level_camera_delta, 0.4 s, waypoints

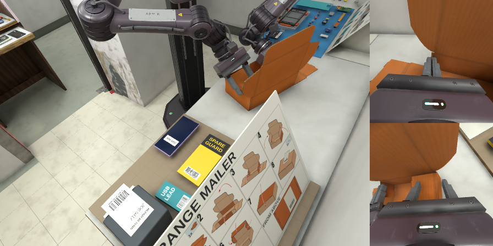R 150 541 594, 50 74 -45, -82 24 -51, 56. L 333 565 688, 64 36 -68, -73 1 -69, 2. Base. Camera 627, -9 77 64, 99 11 0

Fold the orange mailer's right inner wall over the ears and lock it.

R503542502492500512487 L500502500500500500498 B500500500
